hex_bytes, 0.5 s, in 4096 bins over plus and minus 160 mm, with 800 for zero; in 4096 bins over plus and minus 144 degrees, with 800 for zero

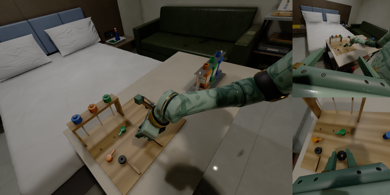R -75 438 292, -56 81 19, 33 1 94, 29. L -18 85 -229, -25 35 90, 97 6 25, 110. Base. Camera 509, -8 67 74, 99 12 0

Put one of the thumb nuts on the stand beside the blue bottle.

91FC4E4C87AF7FF86BFFF800800800800800800000800800800
